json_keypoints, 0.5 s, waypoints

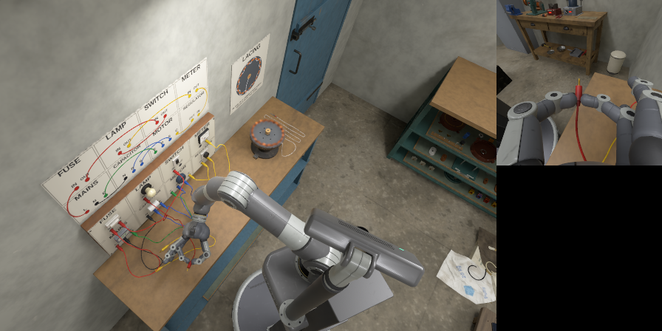R 283 428 998, -76 49 -43, 57 82 -8, 5, tips 0 -16 158, 30 94 176, 0 12 160, -30 94 177. Base. Camera -119 443 2381, 47 -26 -85, -38 -92 7
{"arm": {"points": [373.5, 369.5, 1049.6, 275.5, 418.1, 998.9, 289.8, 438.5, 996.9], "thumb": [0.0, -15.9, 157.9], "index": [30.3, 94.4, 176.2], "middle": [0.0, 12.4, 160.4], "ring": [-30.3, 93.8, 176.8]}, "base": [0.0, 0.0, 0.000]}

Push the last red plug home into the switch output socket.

{"arm": {"points": [397.5, 320.4, 1093.3, 324.9, 404.8, 1047.5, 341.5, 415.8, 1045.8], "thumb": [0.0, -8.9, 154.0], "index": [30.3, 93.7, 177.0], "middle": [0.0, 0.4, 153.4], "ring": [-30.3, 91.9, 177.3]}}
